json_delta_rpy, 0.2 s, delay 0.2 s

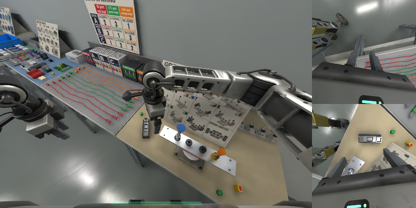R 361 16 988, -2 5 -100, 96 29 -1, 110. L 301 350 990, 0 0 -100, 84 54 0, 34. Base. Head 0 49. Camera 118 0 1360, 66 0 -75, 0 -100 0

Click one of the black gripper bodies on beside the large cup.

{"right": {"position": {"x": 6.4, "y": 10.6, "z": -18.6}, "rotation": {"roll": -0.8, "pitch": -0.1, "yaw": -4.0}}}
